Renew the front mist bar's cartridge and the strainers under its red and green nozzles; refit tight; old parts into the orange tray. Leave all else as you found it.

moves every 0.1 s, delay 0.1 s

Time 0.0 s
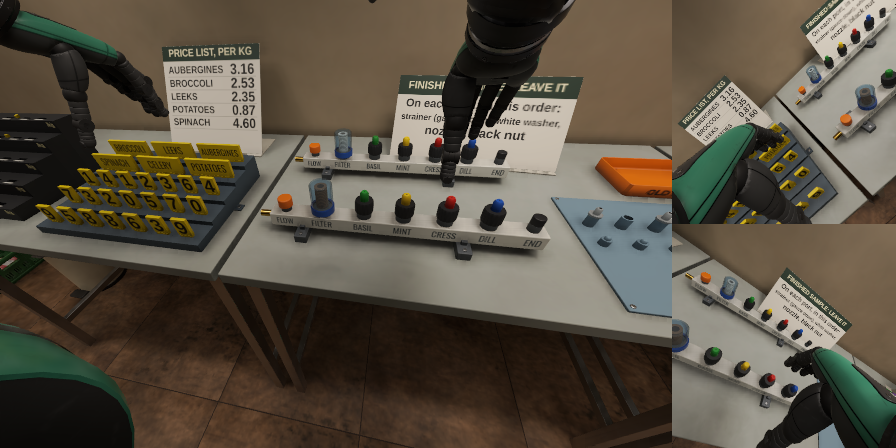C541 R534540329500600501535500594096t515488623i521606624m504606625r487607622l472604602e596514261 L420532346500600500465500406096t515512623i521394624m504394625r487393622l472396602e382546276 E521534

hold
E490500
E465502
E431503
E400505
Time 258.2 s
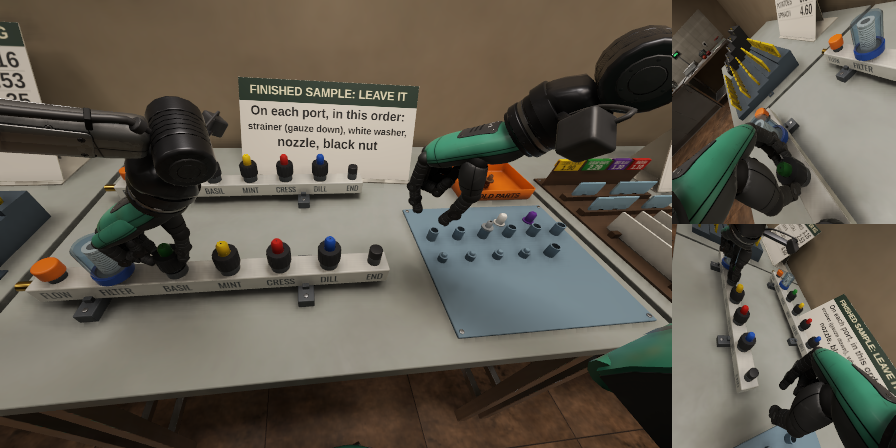C543 R537559322500600500419500559013t515527624i515566626m507543574r490540566l478539559e624523260 L441578313500600500600500503029t518475624i523430625m506432624r490457556l478458551e406505259 E481536

L499498501500478500500t502467487i499519494
L499499501
hold
hold
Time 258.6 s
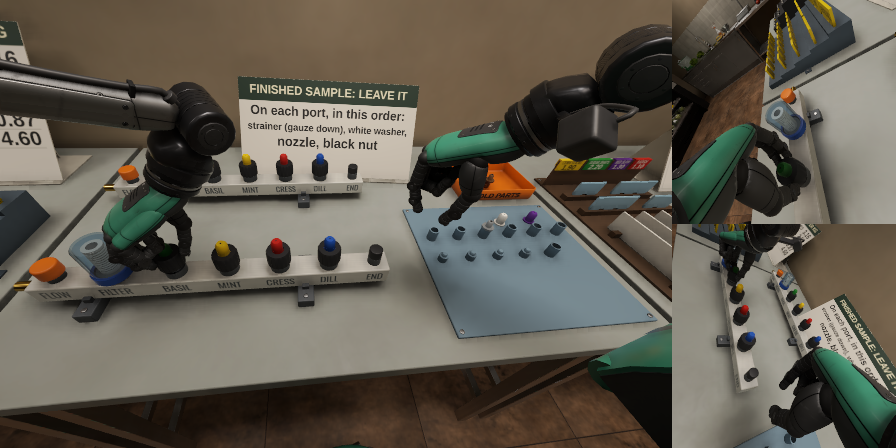C543 R537559322500600500419500559013t515527624i515566626m507543574r490540566l478539559e624523259 L441578313500600500591500541029t516475624i524430625m506432624r490457556l478458551e413502263 E481536

hold
L499499501500502500500t501483496i499509498m500507498
L499499501500504500500t500501500i500501500m500501500
L499499501500508500500i500499500m500499500
L499499501500513500500t500501500i500498500m500498500
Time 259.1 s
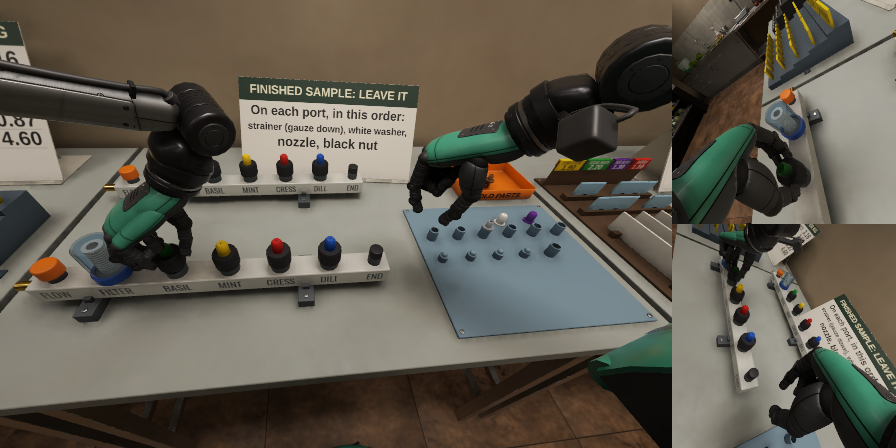C543 R537559322500600500419500559013t515527624i515566626m507543574r490540566l478539559e624523260 L441578313500600500592500538031t516477624i524430625m506432625r490457556l478458551e413502263 E481536

L500499501501522500500t500500499i500498500m500498500e495493492
L500499500501531500500t500501500i500497500m500497500
L500499499500540500500t500507500i500494500m500492500r500501502l500501503
L501499499500548500500t499505500m500492500r500502506e478493476
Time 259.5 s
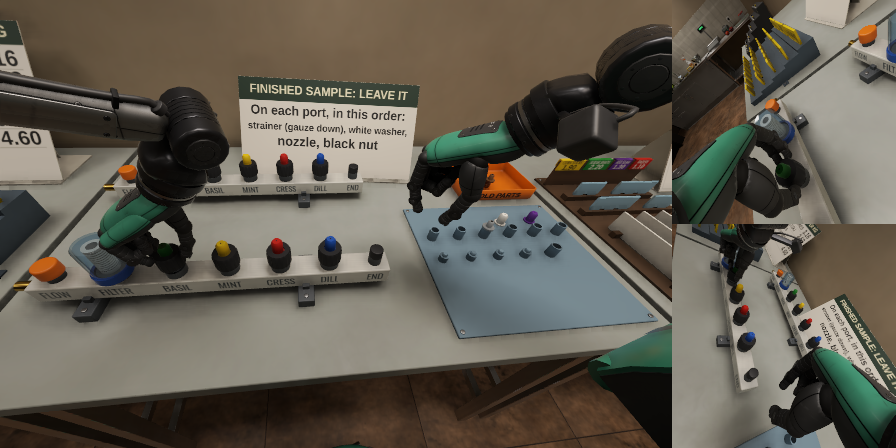C543 R537559322500600500419500559013t515527624i515566626m507543574r490540566l478539559e624523259 L441578313500600500600500508035t516478624i524428625m506429625r490457556l478458551e410500259 E481536

L501500499501552500500i499498500m500496500r500501505l501502506
L501500498501552500500m500501500r500501503e468501465
L501500498500552499500r500500502l500500503
L501500499500552499500r500500502l500500502e466512459
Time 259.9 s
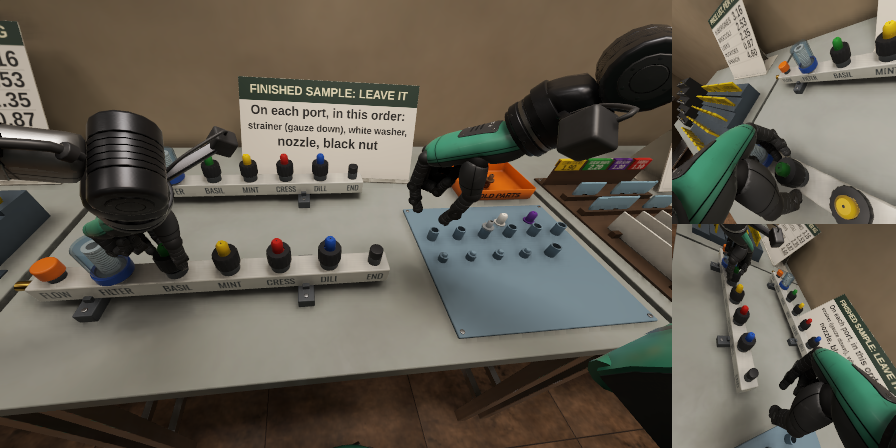C543 R537559322500600500419500559013t515527624i515566626m507543574r490540566l478539559e624523259 L441578313500600500579500439045t515483624i524423625m506422625r490459562l479461556e399498247 E481536

L501500500501552499500t500499500r500500502l500500502e466524460
L500499500502551499500r500500502
L499499500501548499500r500500502
L499499500501545499500
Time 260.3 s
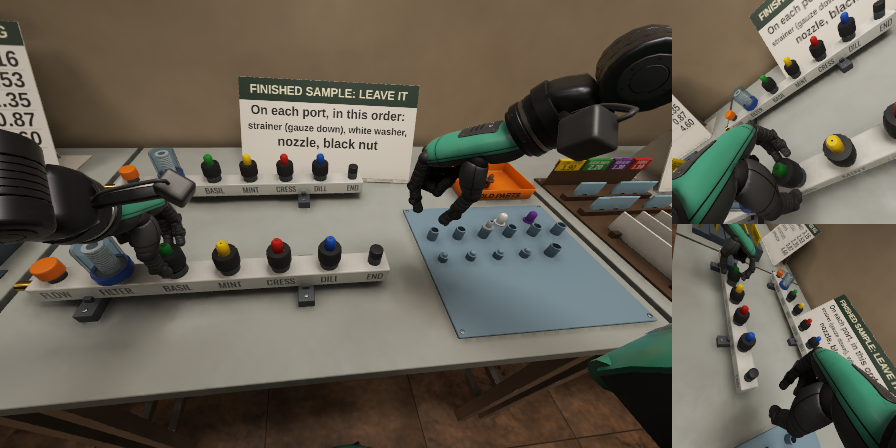C543 R537559322500600500419500559013t515527624i515566626m507543574r490540566l478539559e625523259 L441578313500600500514500401044t515483624i523424625m506424625r490459564l478461559e385507230 E481536

L499499501501542499500r500501501
L499499502501540499500r500501501e492522495
L499500502501540500500e493530504
L498501501501543500500e496536510
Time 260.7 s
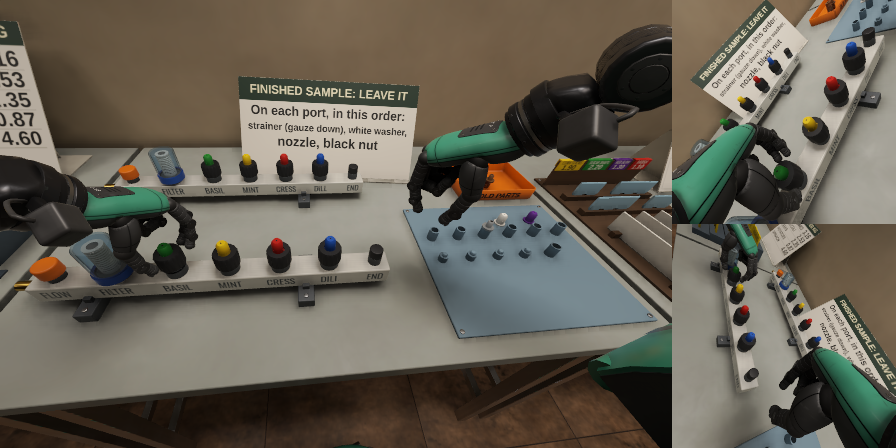C543 R537559322500600500419500559013t515527624i515566626m507543574r490540566l478539559e624523259 L441577313499600500451500413044t515483624i523424625m506424625r490460566l478461559e380516224 E481536

L498501500500546500500
L499501500500548500500
L500500501501551500500
L500500500500552500500
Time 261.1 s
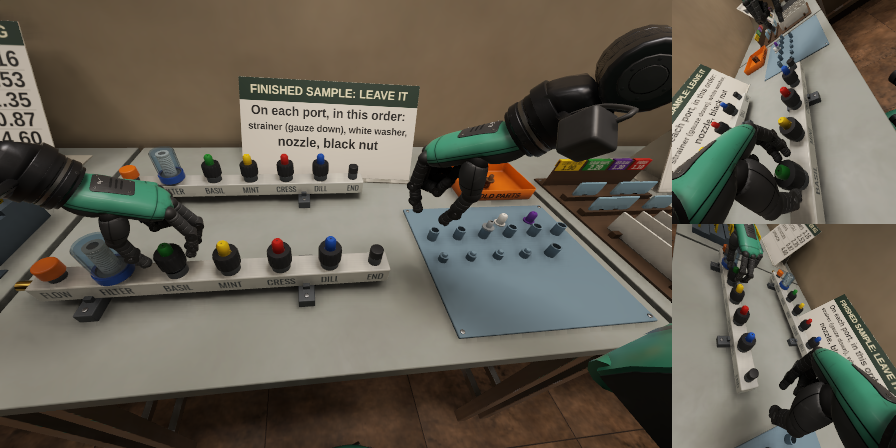C543 R537559322500600500419500559013t515527624i515566626m507543574r490540566l478539559e625523259 L441578313499600500408499462044t515483624i523424625m506424625r490460566l478461559e381527232 E481536

L500500500500553500500
L500500500500553501500e525502541
L500500500500552501500e529497541
L500500501501552501500e530493536
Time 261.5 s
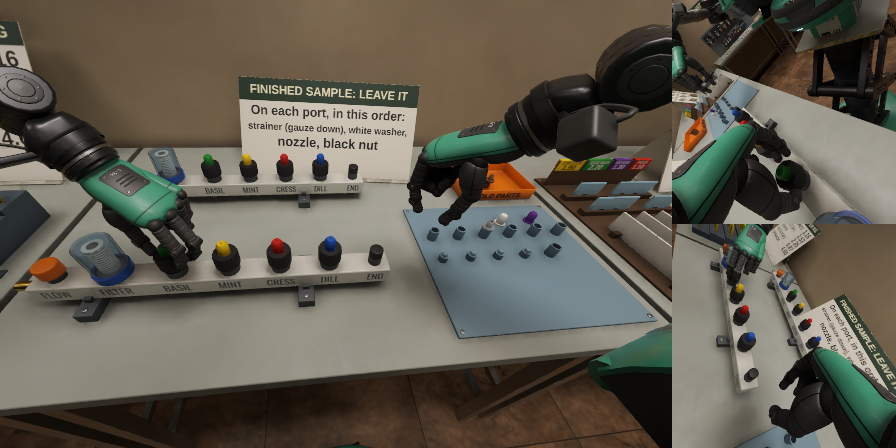C543 R537559322500600500419500559013t515527624i515566626m507543574r490540566l478539559e625523259 L441578313501600500408501538044t515483624i523424625m506424625r490460566l478461559e389530249 E481536

L500500500501553501500
L500500500501553502500e530490528
L499500500500551502500e529478522
L499499500500535502500e520477512
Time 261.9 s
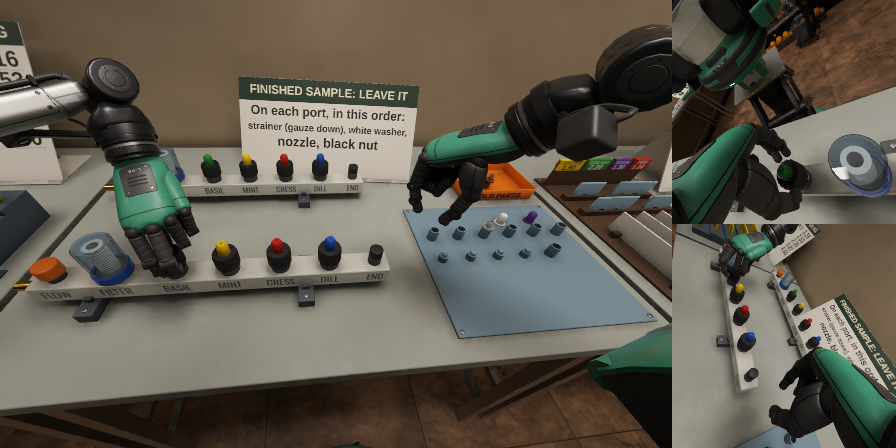C543 R537559322500600500419500559013t515527624i515566626m507543574r490540566l478539559e625523259 L441578313502600501461500592044t515483624i523424625m506424625r490460566l478461559e401528262 E481536

L499499500500515502500
hold
hold
L499500500
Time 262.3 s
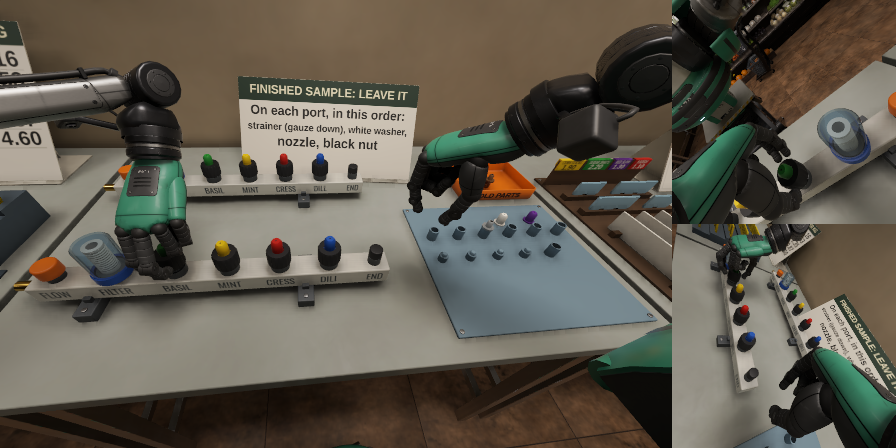C543 R537559322500600500419500559013t515527624i515566626m507543574r490540566l478539559e624523259 L441578313500600500492500600044t515483624i523424625m506424625r490460566l478461559e406522266 E481536

hold
Lt500499500i500501500
L500500500501499500500t500493500i500507500m500506500
L500500500500498500500t500492500i500508500m500508500
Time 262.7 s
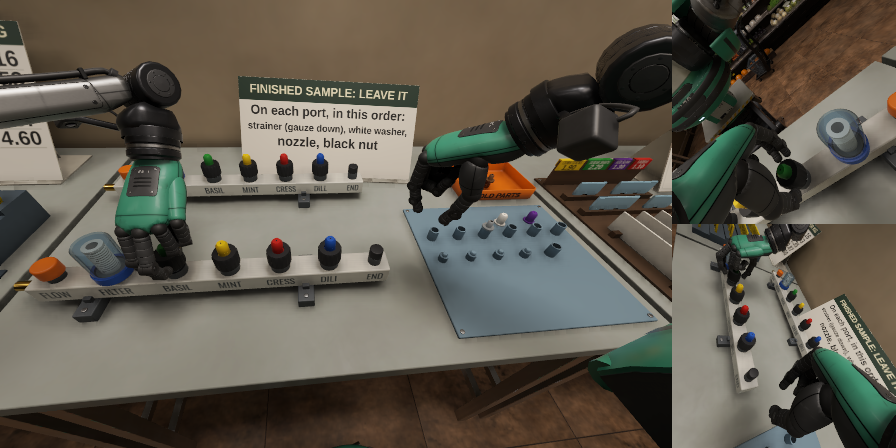C543 R537559322500600500419500559013t515527624i515566626m507543574r490540566l478539559e624523259 L441578313500600500492500600043t515482624i523424625m506424625r490460566l478461559e406522265 E481536

L500499500500493500500t500491499i500504500m500504500r500500499
L500499500500488500500t502477494i499509498m500508497r500500497l501500498
L500500499500480500500t504462485i498517494m499515493
L500500499500472500500t505459482i498520493m499517493r500500497l501500497e488499490
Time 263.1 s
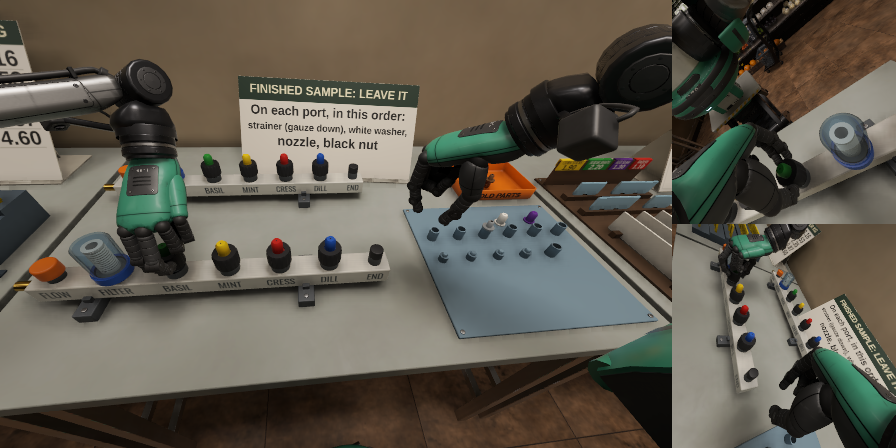C543 R537559322500600500419500559013t515527624i515566626m507543574r490540566l478539559e625523259 L441578313500600500478500598030t515476624i524430625m506431624r490460564l479461558e405522265 E481536

L500499498500462499500t506457481i497523493m499519493r500500497
L501499498500453499500t506458481r500500497l500500498
L501499498500448499500i497522493r500500497l500500498e470499468
L501499499500447499500t506459481m501517493r500500497l500500498
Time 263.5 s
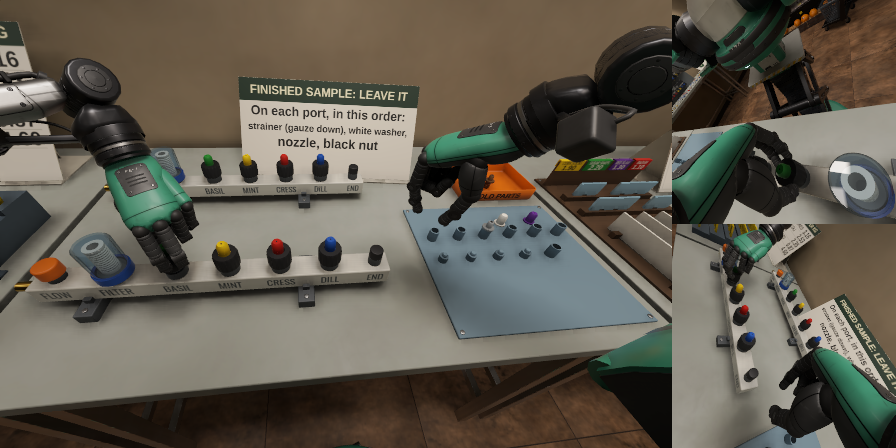C543 R537559322500600500419500559013t515527624i515566626m507543574r490540566l478539559e625523259 L441578313500600500427499569028t514475624i523431625m504433624r490460561l479460555e397523258 E481536

L501499499500447499500t506462484i498519494m501515494l500499498
L501499499500447499500t505465486i497517494m501514495r500499498l500499498e475496459
L501499498500447499500t505468488i497516495m500512495l500499498
Re500500500 L502499498500448499500t505470490i497515496m500511496e484491459
